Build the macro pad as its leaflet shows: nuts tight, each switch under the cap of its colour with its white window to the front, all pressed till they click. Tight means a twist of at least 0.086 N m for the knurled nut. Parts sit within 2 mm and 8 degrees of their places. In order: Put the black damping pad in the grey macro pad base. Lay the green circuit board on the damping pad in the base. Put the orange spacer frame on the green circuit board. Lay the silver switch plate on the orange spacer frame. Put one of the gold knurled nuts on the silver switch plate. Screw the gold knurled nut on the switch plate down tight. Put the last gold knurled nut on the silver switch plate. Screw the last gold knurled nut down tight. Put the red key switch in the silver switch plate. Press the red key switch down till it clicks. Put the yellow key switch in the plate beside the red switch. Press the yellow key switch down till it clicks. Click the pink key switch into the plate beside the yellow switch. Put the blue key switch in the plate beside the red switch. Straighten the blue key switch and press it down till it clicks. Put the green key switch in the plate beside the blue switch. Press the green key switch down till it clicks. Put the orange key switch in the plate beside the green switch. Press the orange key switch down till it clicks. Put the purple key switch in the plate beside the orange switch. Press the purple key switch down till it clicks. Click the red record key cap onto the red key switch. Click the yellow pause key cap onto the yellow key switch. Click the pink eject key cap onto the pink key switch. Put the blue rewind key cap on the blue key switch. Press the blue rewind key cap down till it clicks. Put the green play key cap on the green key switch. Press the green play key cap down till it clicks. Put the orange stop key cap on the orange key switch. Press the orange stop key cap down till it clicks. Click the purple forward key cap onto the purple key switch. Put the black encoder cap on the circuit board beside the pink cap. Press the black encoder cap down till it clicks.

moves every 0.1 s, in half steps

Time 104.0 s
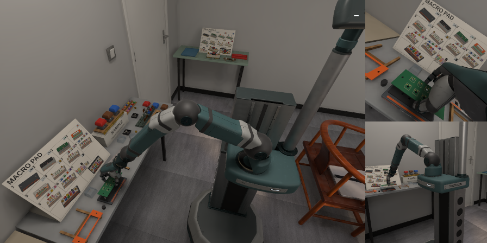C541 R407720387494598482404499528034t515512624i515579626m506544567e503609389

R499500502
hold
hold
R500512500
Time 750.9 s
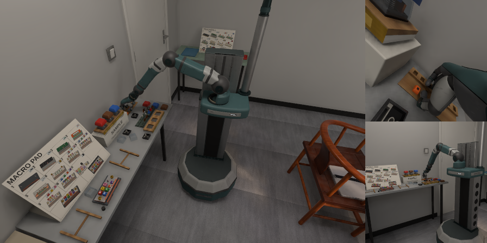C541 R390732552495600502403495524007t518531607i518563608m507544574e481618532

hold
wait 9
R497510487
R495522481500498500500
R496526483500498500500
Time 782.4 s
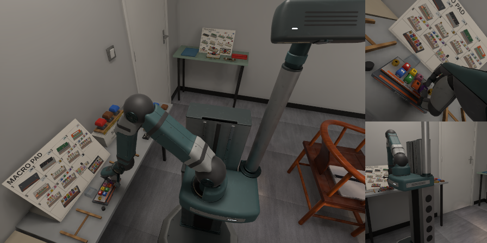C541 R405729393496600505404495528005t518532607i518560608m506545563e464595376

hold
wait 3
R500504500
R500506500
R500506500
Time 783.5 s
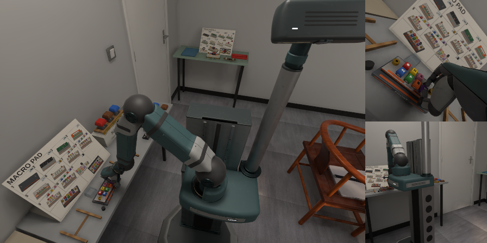C541 R405730393496600505404495527004t518533607i518560608m506545563e463596377

R501502498500500500500
hold
hold
R500500500
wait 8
Rt500504498i500497499
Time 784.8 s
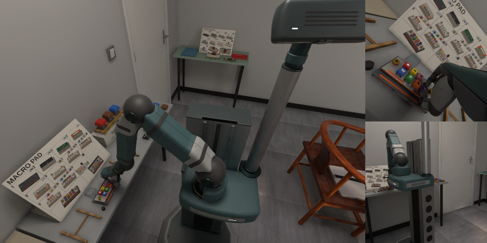C541 R404730393496600505404495528004t518533607i518560608m506545563e464596377

Rt500499500i500501500
Rt500497500i500502500
Rt500495502i499505500
Rt500496500i499505500m500499503
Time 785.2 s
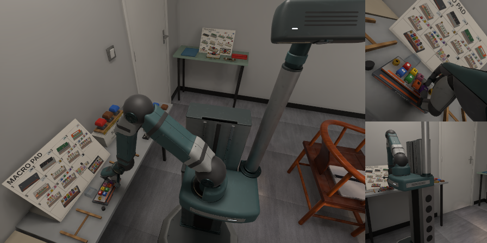C541 R404730393496600505404495527008t517530607i518562608m506545563e463596376

Rm500499507
Rm500499509
Ri500501500
R500488500
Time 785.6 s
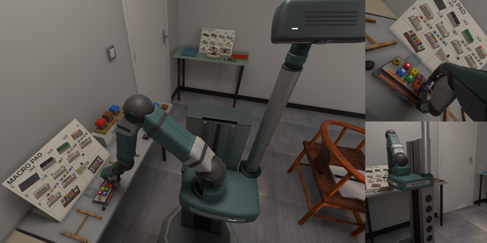C541 R405730393496600505404495527011t517528606i517565608m506543570e464596376

R500468500i500501500
R499462476500494500500m500500501
R495474441500486497500
R491488411499480494500m500500502
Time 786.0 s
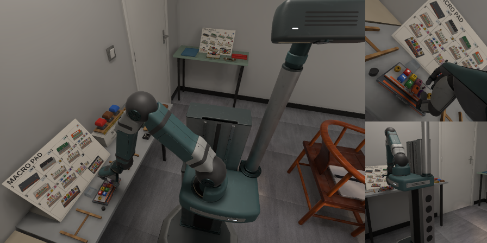C541 R404724390496600505403495525011t517528606i517566608m506543572e467591373

R491496396498478493500
R492502394498478496500
R491508399498478496500
R492518423498482496500
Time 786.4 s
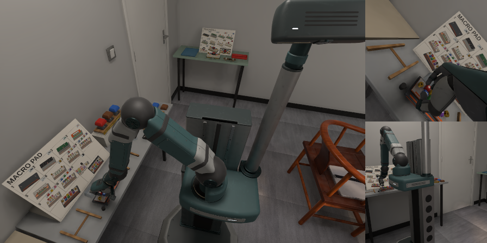C541 R403724370499600504400498509011t517528606i517566608m506543574e466590363

R494530454500490497500
R500528479
hold
hold
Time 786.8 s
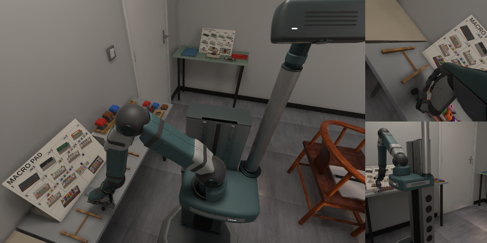C541 R402729361500600503400500503012t517528606i517566608m506543574e462593360

R500500500500500500500
R500500500
hold
hold
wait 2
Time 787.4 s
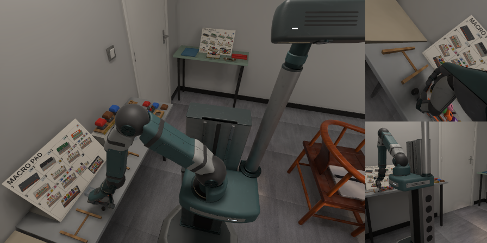C541 R402729361500600503400500503012t517528606i517566608m506543574e462593360

R499516494
R499532489497500500500
R499538492
R500532497
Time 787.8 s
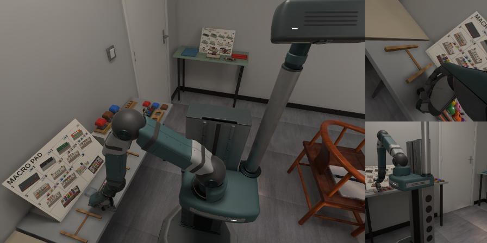C541 R402735360500600503400500503012t517528606i517566608m506543574e459597360

R500518500
hold
R500500500
hold
hold
R500500500500500500500
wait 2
Rt500505500i500495500
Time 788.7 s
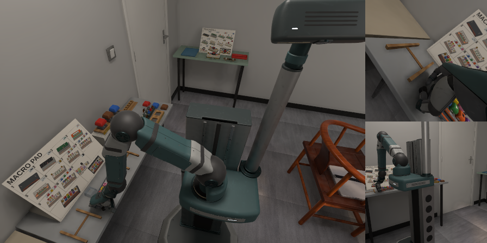C541 R402736360500600502400500503012t517528606i517566608m506543574e457599360

hold
Ri500495500
Rt500502500i501495500
Ri501495500
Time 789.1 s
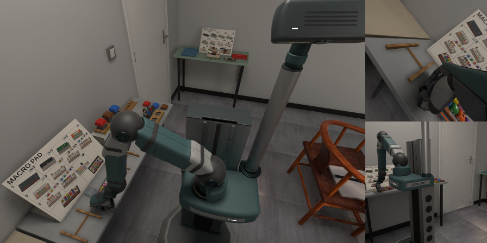C541 R402736360500600502400500503005t518532606i518561608m506543574e457599360

Rt500497500i500499500
Rt500500498i500498498m500500499
Rt500502498i500498498m500500497
R500492500t501504498i501496498
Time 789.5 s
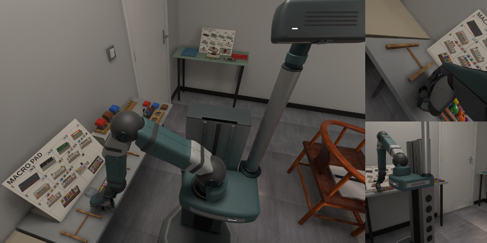C541 R402736360500600502400500503004t517531606i518559607m506543573e457599360

R500480500m500500497
R500464500t500504499i501495498m500500497
R500448500t500504498i501494497m500500497
R500444500t500505498i501493497m500500497
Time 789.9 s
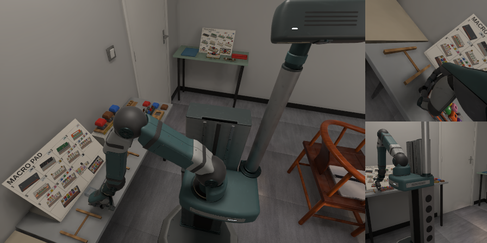C541 R402729360500600503400500503004t518532607i518559608m506543569e462594360

R500452500
R500470500t500507497i501492497m500500497
R500486500
hold
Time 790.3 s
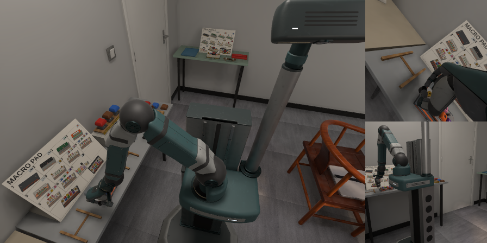C541 R402722360500600503400500503004t518532607i518559608m506543566e466589359

Rt500507496m500501498
hold
hold
R498492514500504500500i502492495m500501498
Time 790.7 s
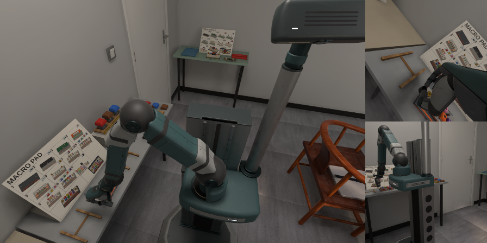C541 R402722360500600503400500503004t518532607i518559609m506544564e466589359

R497486531500508500500
R495488559500514500500
R493496583501518498500
R490500599501522498500
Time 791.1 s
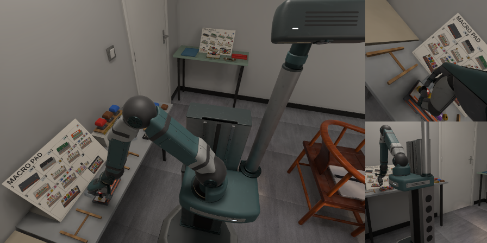C541 R401720371501600502401500512004t518532607i519559608m506545562e468588364

R491500604501522498500
R493502599501520498500
R494506589500518500500
R494518563500512500500
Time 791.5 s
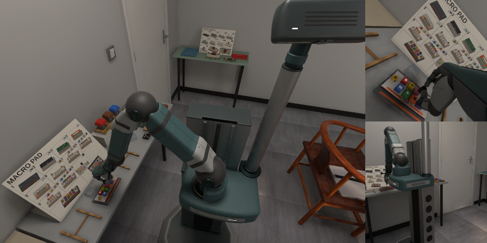C541 R399721390502600502403501526004t517532607i519559608m506545562e467590373

R499528536500506500500
R501522514
hold
hold
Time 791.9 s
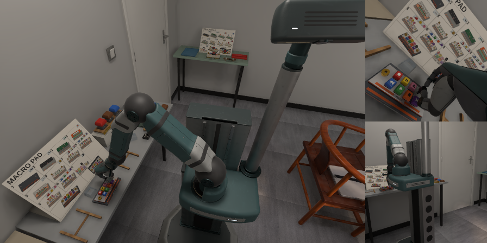C541 R399725394502600502404501529004t517532607i519559608m506545562e465594376

R502500501500500500500
hold
R500500500
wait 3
R499502502499502502500
R499504502497506500500
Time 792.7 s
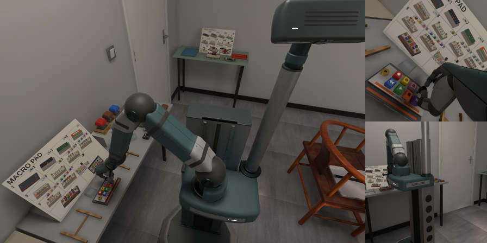C541 R399725395502600502404501529004t517532607i519559608m506545562e465594376

R499508502497504500500
R500510500
R500508500
hold
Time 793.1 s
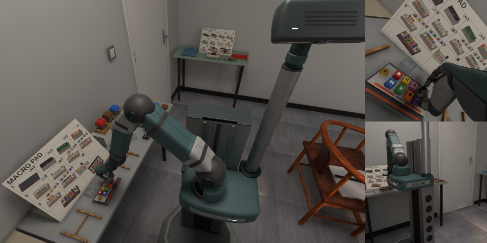C541 R399727395502600500405502531004t517532607i519559608m506545562e464595376

hold
hold
hold
R500504500
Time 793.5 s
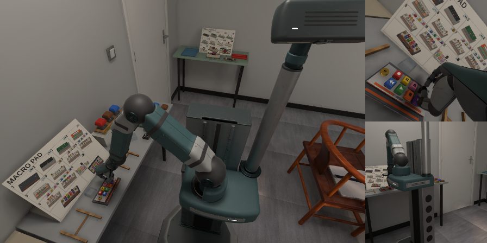C541 R399727395502600500405502531004t517532607i519559608m506545562e464595376

R500508500
R500510500
R500510500
hold
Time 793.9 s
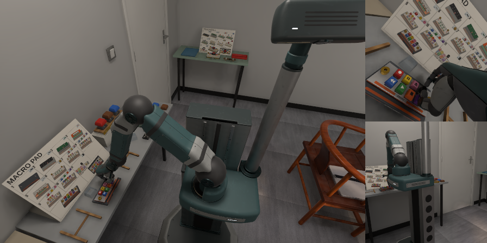C541 R398729395502600500405501531004t517532607i519559608m506545562e463596377

R500504500
hold
hold
hold
R500500500
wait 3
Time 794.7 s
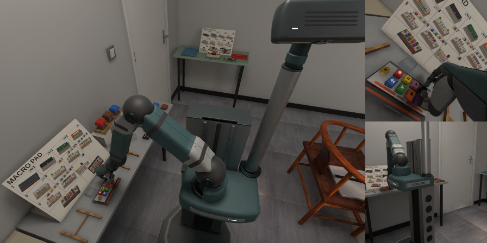C541 R398729395502600500405501531004t517532607i519559608m506545562e463596377

Rt501505498i500495498
Rt500501500i500499500
Rt500498500i500502500
Rt500496500i500504500
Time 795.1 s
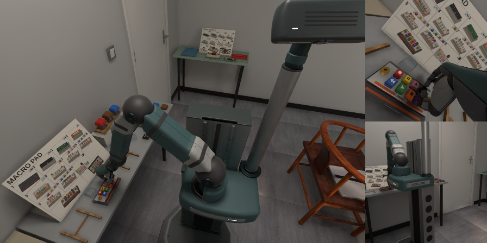C541 R398729395502600500405501531005t517532607i519559608m506545562e463596377

Rt500495501i500505500
Rt500498500i499505500m500499504
R500500500m500499506
Rt500500499
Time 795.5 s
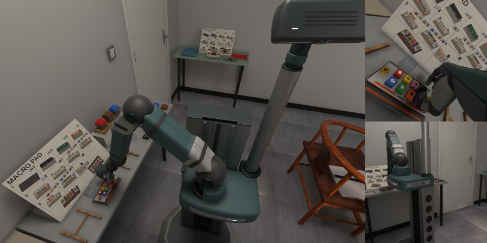C541 R398729395502600500405502531011t517529607i518565608m506544567e463596377

R503498500
R510490498m500500502
R518486494500500503500m500500503
R523492491m500500504
